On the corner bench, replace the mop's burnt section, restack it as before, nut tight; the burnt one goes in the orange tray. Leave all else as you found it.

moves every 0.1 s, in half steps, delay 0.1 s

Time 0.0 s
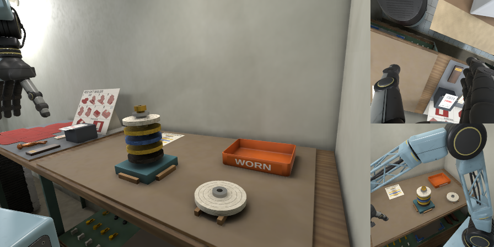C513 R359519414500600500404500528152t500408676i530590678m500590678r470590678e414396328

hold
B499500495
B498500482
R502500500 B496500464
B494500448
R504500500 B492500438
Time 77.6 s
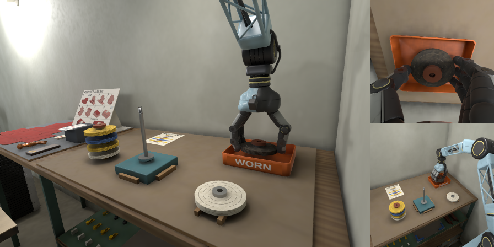C513 R553559394500600500416500555104t500436677i530558681m500563680r470558681e494435310

R500528500
R500522500
R500510500
hold
Ri500494499r500494499
hold
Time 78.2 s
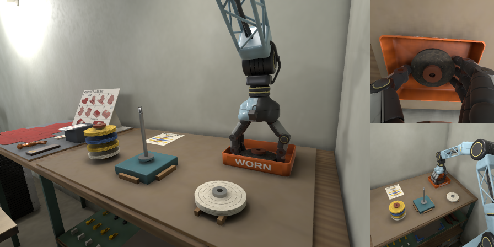C513 R553562394500600500416500555104t500436677i530556680m500563680r470557680e495437311

hold
Rr500497500
hold
Ri500497500
hold
R500500500t500506500i500499500m500493500r500499500
R500502500t500501500i500499500m500500501r500499500
Rt500499500i500501500m500501500r500501500
R500502498
Rt500499500i500502500m500501500r500502500
Rt500499500i500502500m500501500r500502500
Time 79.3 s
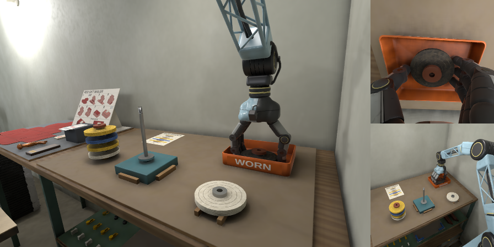C513 R553563394500600500416500555108t500433677i530557680m500565680r470558680e495437311

Rt500495500i500506500m500505500r500507500
Rt500495499i500511499m500510499r500510499
R500498500t500497499i500513498m500513498r500511498
R500488502i500512498m500509498r500509498
R500480500i500504499m500502499r500503499
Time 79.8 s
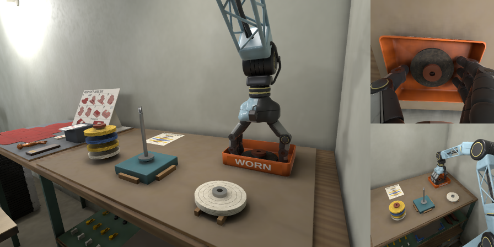C513 R553562394500600500416500555123t500429676i530570678m500576679r470569679e495436311

R500476500i500499500m500499499r500499500
R500482500m500497500r500498500
hold
Rm500498500
Ri500499500m500497500
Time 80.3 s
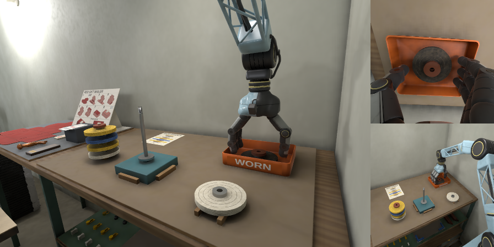C513 R553559394500600500416500555118t500429676i530569678m500571678r470568678e494435310

Rm500497500
Rm500497500
Rm500497500
Rm500497500
hold
Rt500501500i500499500m500499500r500499500
R498500498500498500500t500504500i500495500m500497500r500495500
R498500496t500507500i500492500m500493500r500492500
R498500496t500510500i500489500m500490500r500489500
R498500498500502500500t500509500i500489500m500489500r500489500
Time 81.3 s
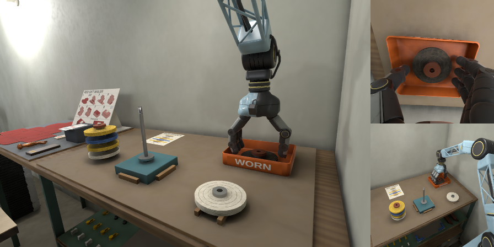C513 R553559394500600500416500554101t500436676i530560678m500561678r470559678e494435310

Rt500507500i500488500m500489500r500488500
R500500500500502500500t500506500i500488500m500489500r500488500
Rt500506500i500488500m500488500r500488500
Rt500507500i500488500m500488500r500488500
Rt500508500i500488500m500488500r500488500
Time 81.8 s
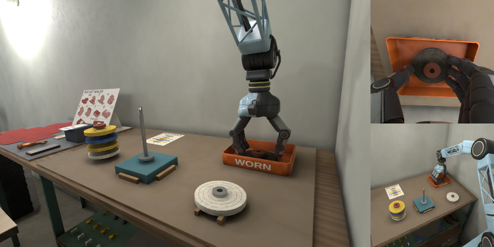C513 R553559394500600500417500555076t500445676i530542678m500544678r470542678e494435310

Rt500509500i500488500m500488500r500488500
Rt500510500i500488500m500488500r500488500
Rt500511500i500494500m500488500r500494500
R500504500t500512500i500495500m500494500r500495500
R500506500t500512500i500496500m500494500r500496500
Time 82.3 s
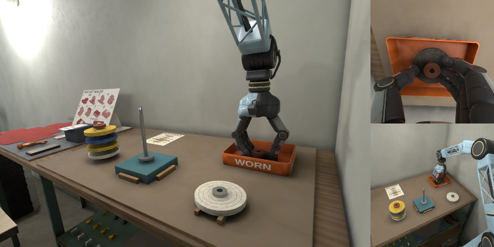C513 R553559394500600500417500555047t500459676i530530678m500529678r470530678e494435310

R500506500t500513500
Rt500502499
Rt500504498i500497499m500495499r500497499
Rt500506498i500495499m500492498r500495499
Rt500509498
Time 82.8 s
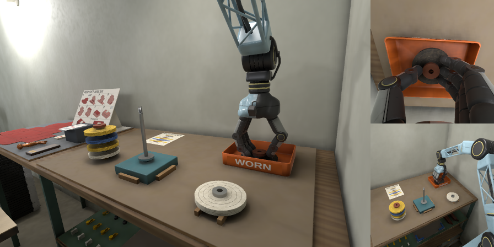C513 R553560394500600500417500555040t500465676i530525678m500528679r470525678e494435310

Rt500509498i500495499m500491498r500495499
Rm500490498
R500498500i500497499r500497499
R500488500t500508498m500489497
R498472500
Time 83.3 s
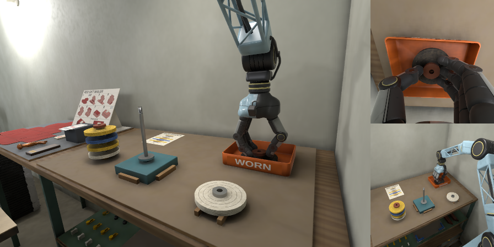C513 R553559394500600500417500555039t500466675i530520676m500528679r470520676e494435310

R494448494
R486436482
R468446460
R448470438
R436488422
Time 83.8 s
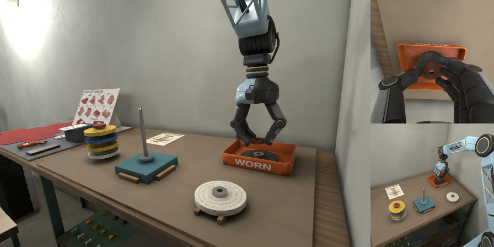C513 R547548387500600500417500555038t500466675i530520676m500528679r470520676e487424303

R432496414
R430500410
R430500410
R430498410
R430500412498498502500
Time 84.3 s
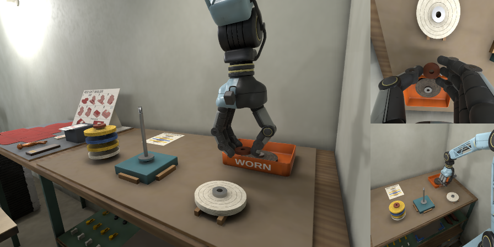C513 R528547362501600500416500555038t500466675i530520676m500528679r470520676e474408289

R430500412
R432502416
R442512428
R456524446
R476534470
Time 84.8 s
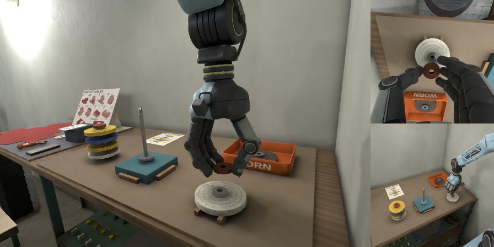C513 R513550344500600500416500554038t500466675i530520676m500528679r470520676e462400279

R490532486
R498520498
R500508500500500500500
hold
hold
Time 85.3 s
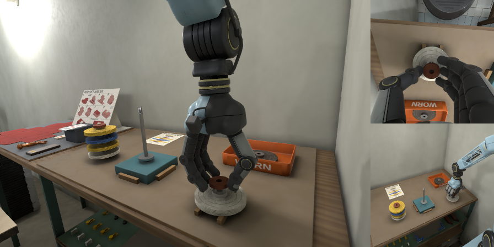C513 R513554343500600500416500554038t500466675i530520676m500528679r470520676e464401280

Rm500488496
hold
hold
R500506498
R502512498
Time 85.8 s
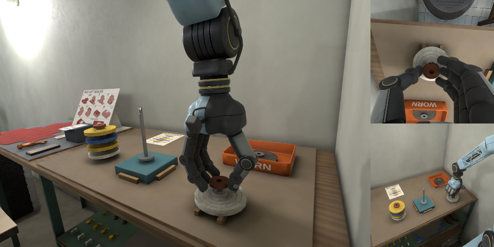C513 R513554343500600500416500554038t500466675i530520676m500528679r470520676e464401280

R502514498
R500512500
R498508500
R500504500
hold
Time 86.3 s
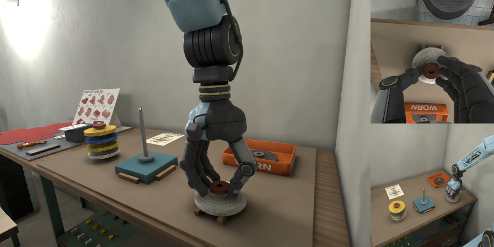C513 R513557343500600500416500554038t500466675i530520676m500528679r470520676e466402281

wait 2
R500502500t500504499m500494498
R498504500t500499500m500499500
Ri500501500m500501500r500501500
R500502500t500499500
Rt500499500i500502500m500501500r500502500
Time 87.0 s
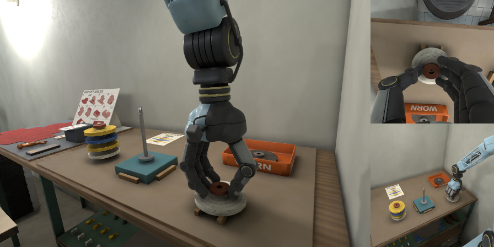C513 R513557343500600500416500554042t500465676i530520676m500530679r470520676e466402281

Rt500499500i500502500m500501500r500502500
Rt500495500i500506500m500505500r500506500
R500498500t500491500i500514501m500510499r500514501
R500496500t500489500i500518501m500511499r500518501
Rt500487500i500518501m500511499r500519501
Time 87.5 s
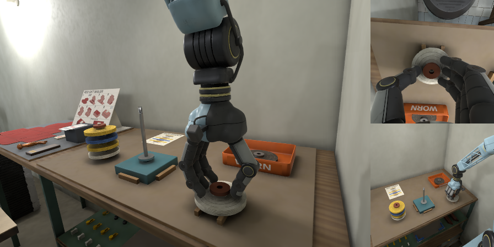C513 R513557343500600500416500554057t500458676i530532677m500538678r470532677e466402281

R500496500t500487500i500516501m500511500r500516501
Rt500487500i500514500m500511500r500514500
R500496500t500487500i500513500m500512500r500513500
R500496500t500487500i500513500m500512500r500512500
R500496502t500487500i500512500m500512500r500512500
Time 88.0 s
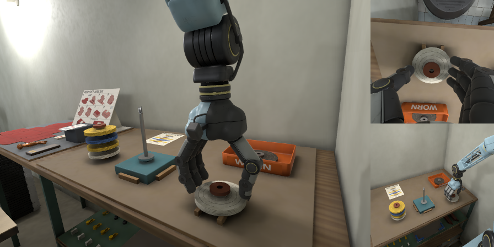C513 R513556343500600500416500554091t500440676i530554678m500555678r470554678e465402281

Rt500487500i500512500m500512500r500512500
R500502500t500486500i500512500m500512500r500512500
R500508500i500512500m500512500r500512500
R500518500t500491500i500509500m500509500r500509500
R500526500t500494500r500506500
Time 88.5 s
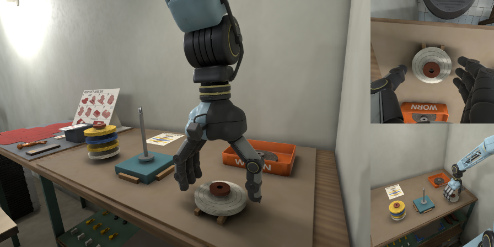C513 R513558343500600500416500554127t500423676i530573678m500573678r470573678e466402282

R500526500t500497500
R500522500t500501500
Ri500501500
Rt500502500
R500500500
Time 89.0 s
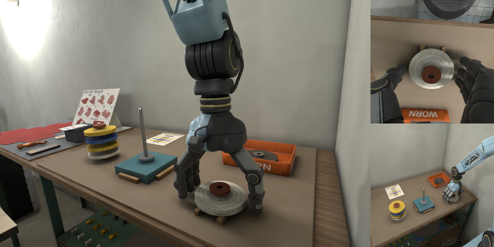C513 R513562343500600500416500554128t500423676i530574678m500574678r470574678e469404283

hold
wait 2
R500500500500498500500t500502500i500499500m500499500r500499500
R500500500500496500500t500505500i500495500m500496500r500495500
R500498500500498500500t500509500i500492500m500492500r500492500
R498498500500502500500t500511500i500489500m500490500r500489500
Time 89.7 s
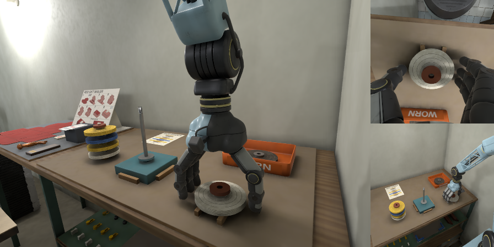C513 R513562343500600500415500553120t500427676i530570678m500571678r470570678e469404283

Rt500509500i500489500m500489500r500489500
R500500500500502500500t500507500i500490500m500490500r500490500
Rt500493500i500495500m500501500r500495500
R500500500t500498500i500499500m500498500r500499500
Rt500510501i500495500m500493500r500496500
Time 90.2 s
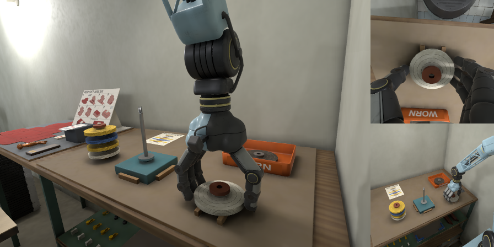C513 R513562343500600500416500554110t500430676i530559678m500564678r470559678e469404283

R500498500t500526500i500487500m500484500r500487500
R500486500t500528500i500485500m500483500r500485500
R500468500t500527498i500486499m500479499r500485499
R500438500
R500412500t500525498i500488499m500481499r500488499
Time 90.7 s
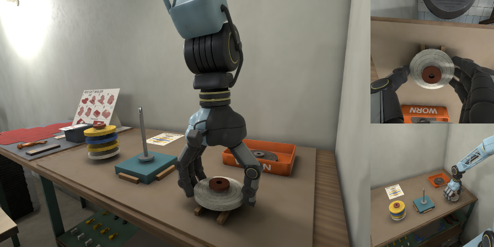C513 R513554344500600500416500554103t500435676i530553678m500561678r470554678e465401281

R500394500t500522500i500491500m500484500r500490500
R498388500t500517500i500493500m500487500r500493500
R500386500t500514501i500495500m500489500r500494500
R498386502t500511501i500496500m500490500r500495500
R488390512t500510501i500497500r500496500
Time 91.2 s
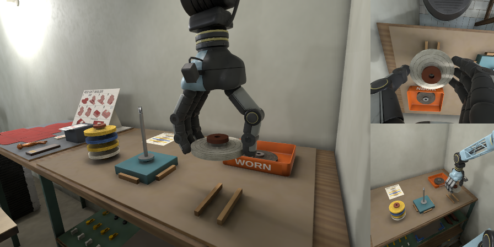C513 R512525344500600500416500554104t500434676i530554678m500561678r470554678e449393272

R476396524r500497500
R456414544t500510500
R440436560
R426464572
R422484578
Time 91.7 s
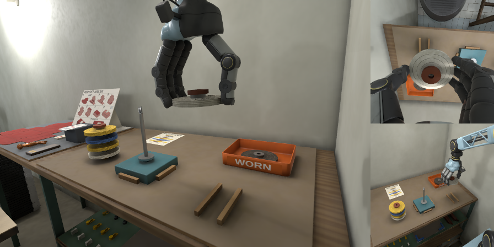C513 R501509355500600500416501554104t500433676i530554678m500561678r470554678e437390272

R418496580t500509501i500498500
R420500580
R418502580m500491500
R418500580r500498500e516510528
R418500580e516510532
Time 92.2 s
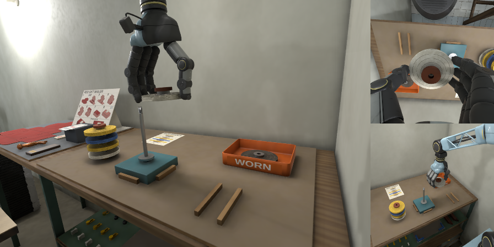C513 R478509377501600499416501554105t500433676i530554678m500561678r470554678e438392278

R422500578
R430502570
R442506556
R466514534
R484522516
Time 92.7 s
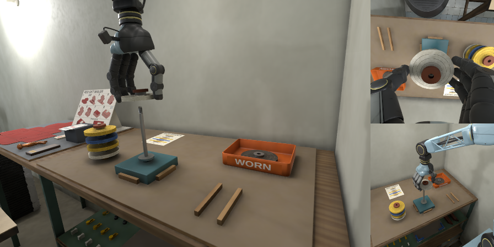C513 R464510391500600499416501554105t500433676i530554678m500561678r470554678e442394287

R496518504
hold
hold
hold
hold
R502506498
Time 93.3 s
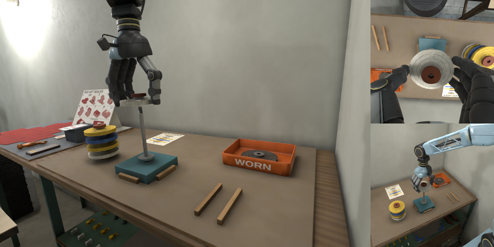C513 R464512391500600500416500554105t500433676i530554678m500561678r470554678e442395288

R500512498
R500518498
R500516500
hold
hold
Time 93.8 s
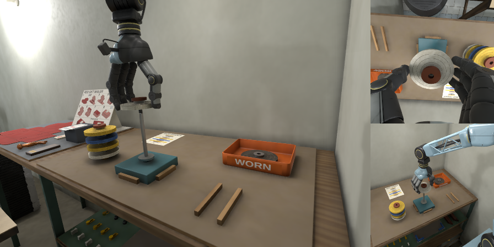C513 R464516391500600500416500554105t500433676i530554678m500561678r470554678e443395289

hold
hold
R500500500
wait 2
R500512500
R500526500
R500544500
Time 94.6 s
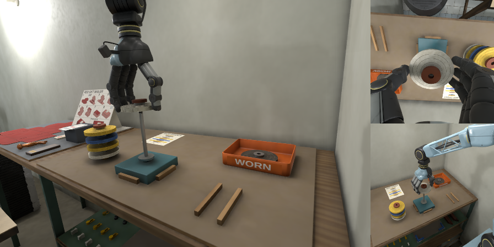C513 R464518391500600500416500554105t500433676i530554678m500561678r470554678e444396290

R500554498
R500550498
R502538500
R500520500
hold
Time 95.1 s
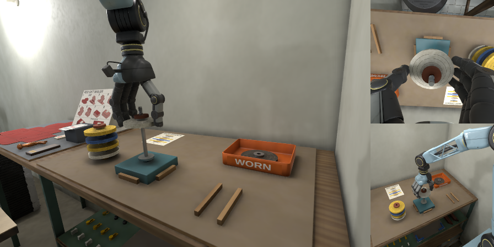C513 R464529391500600499416500554105t500433676i530554678m500561678r470555678e448398294

hold
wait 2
Rt500510501i500511500r500510500
Ri500515499r500515499
Ri500515499r500515499
Ri500511499m500489500
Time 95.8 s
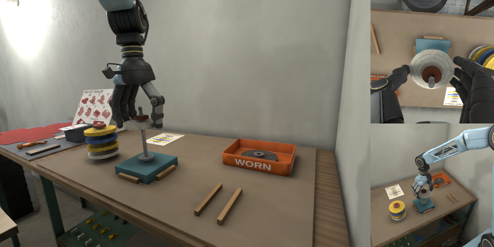C513 R464529391500600500416500554104t500434676i530566678m500562678r470567678e448398294

Ri500505500r500501500
Ri500503501r500498501
Ri500503501r500497501
hold
hold
hold
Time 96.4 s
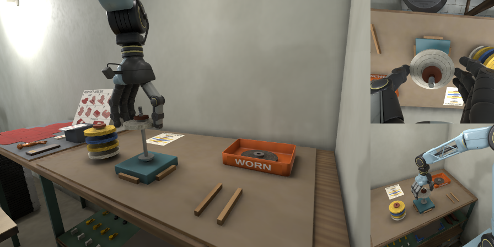C513 R464529391500600500416500554104t500434676i530574678m500562678r470567678e448398294

R500502500504500498500
R498508498510500494500
R498516496518500488500
R496524496524500484500
R498528494528500482500
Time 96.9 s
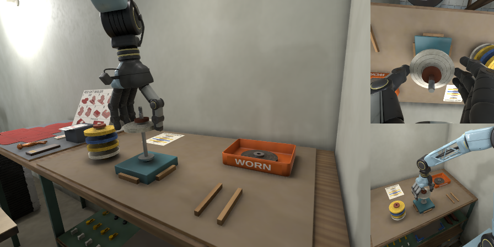C513 R464532391507599510416500554104t500434676i530574679m500562678r470567678e443396291

R498532494530500480500
R496532494530500480500
R498530496528500482500
R498528496522500486500e470496502
R498526498516500490500e480500508
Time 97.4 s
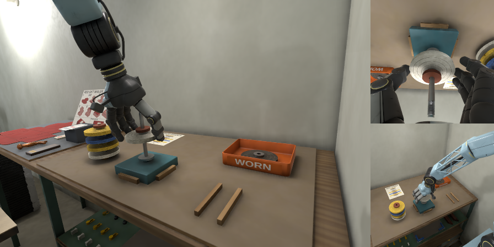C513 R464540390521592533416500554104t500434676i530574679m500562677r470567678e434393288

R500524498512500492500e484502514
R500522500510500492500e478502520
R498522500510500494500e474502524
R498528500508500496500
R500532500
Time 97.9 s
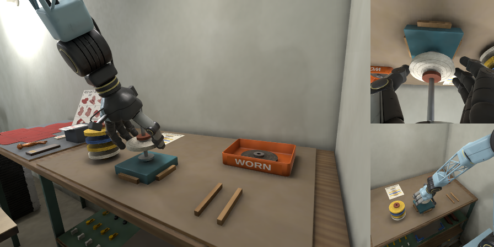C513 R463547390526587541416499554104t500434676i530574679m500562677r470567678e428393293

R500534500
R500532500500500498500
R500530500
R500522500
hold
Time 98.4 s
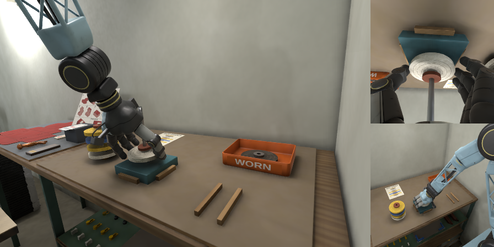C513 R463554390527587541416500554104t500434676i530574678m500562677r470567678e428396301

hold
Ri500504500
Ri500503500
hold
Ri500503500
Ri500504500
Ri500504500
R500500502t500506500i500501500m500493500
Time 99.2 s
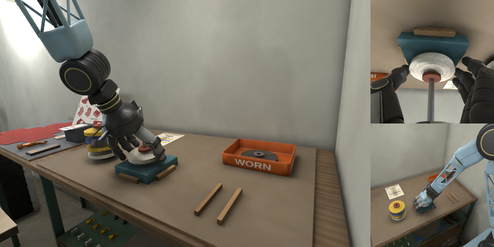C513 R463554390527587541416500554104t500434676i530581678m500562677r470567678e428396301

R500502502t500501500i500498500m500498500
Rt500499500m500501500
R500502500i500499500r500501500
Rt500499500i500501500m500501500r500502500
Rt500499500i500502500m500501500
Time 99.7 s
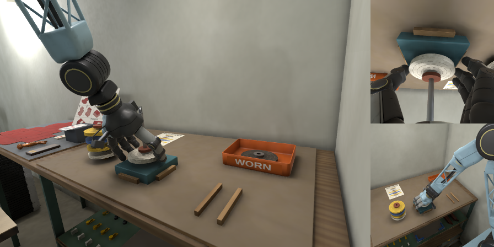C513 R463555390527587541416500554108t500433676i530579678m500564677r470568679e428396302

R500496500t500496500i500504500m500504500r500505500
R500482500t500490500i500507500m500510500r500508500
R500468500t500488500m500513500r500510499
R500462500t500489500i500506500m500512501
R500464500i500503500r500504500
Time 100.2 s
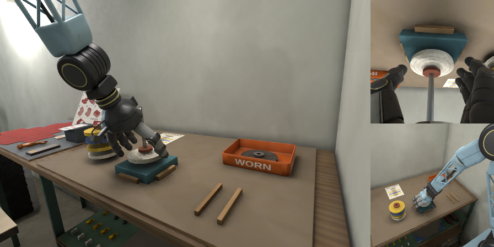C513 R463549390527587542416500554134t500420676i530589678m500578678r470578678e426394297

R502466500i500501500m500503500r500502500
R500466500i500498500
R500466500i500497500
R500468500498500502500i500497500
R502468500494500504500i500498500
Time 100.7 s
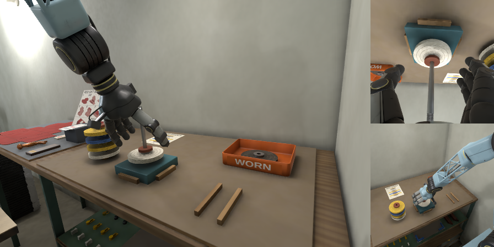C513 R463540390526587541416500554138t500418676i530586678m500580678r470579678e427392289

R502468502492500506500i500498500
R502468502490500506500i500497500e510496480
R500470500488500508500e506498484
R498468502488500508500i500497499
R502454502482500512500
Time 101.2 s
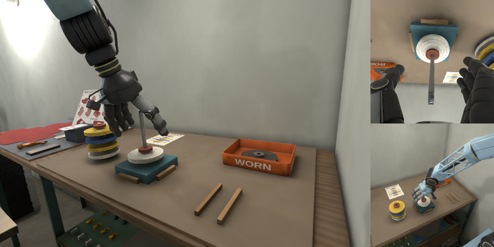C513 R463533390522592533416500554138t500418676i530582678m500580678r470579678e430391283

R504432504474500518500i500497500
R502418506466500522500
R500414506464500524500
R486424516468500522500
R468438528474500518500
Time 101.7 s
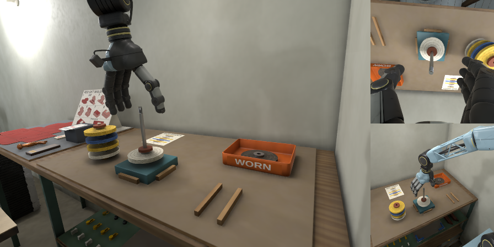C513 R462514391506599509416500554138t500418676i530579678m500580678r470579678e435392284

R440460544480500512500
R416480558
R402494566
R400500568
R400504568
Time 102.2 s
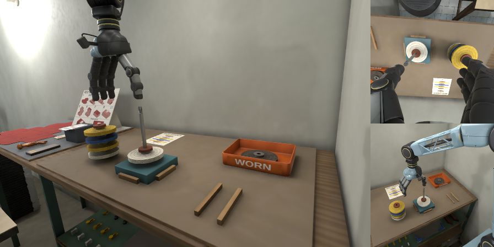C513 R442509405501600500416501554138t500418676i530579678m500580678r470579678e437396297

R402508568500500502500
R406524562
R420546554
R440568540
R460582528
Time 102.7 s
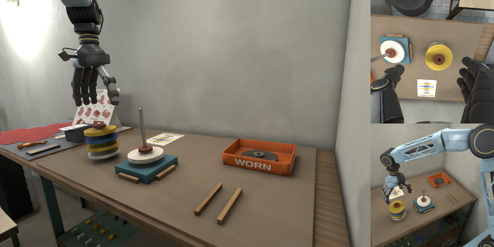C513 R419519420500600499416501554138t500418676i530579678m500580678r470579678e436404314

R480576514
R494556506
R500530500
hold
hold
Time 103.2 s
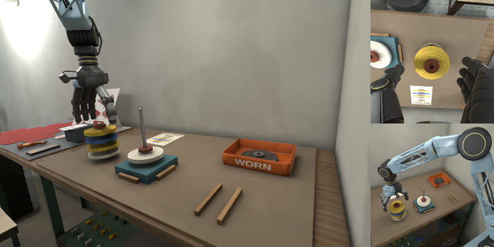C513 R418529421500600500416500554138t500418676i530579678m500580678r470579678e437407320

hold
hold
R500512500t500502500i500498500m500497500r500498500
R500524500t500505500i500495500m500493500r500494500
R500538500t500508500i500492500m500490500r500491500
R500544500t500510500i500490500m500489500r500489500
